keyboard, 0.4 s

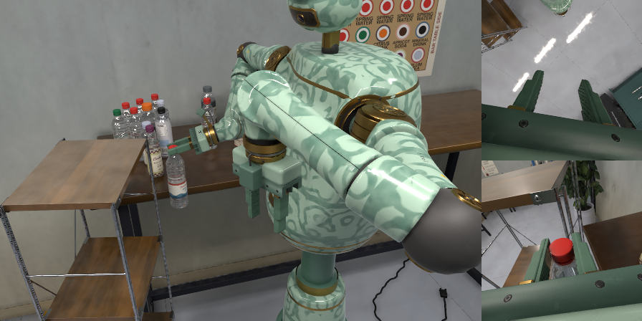R -244 581 1178, -95 24 -19, -20 0 98, 29. L 32 410 559, 1 100 0, 68 -1 -73, 50. Base. Camera 1839, -1 47 88, 100 3 0

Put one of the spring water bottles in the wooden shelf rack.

R> a10 f77 s55 e8 x9
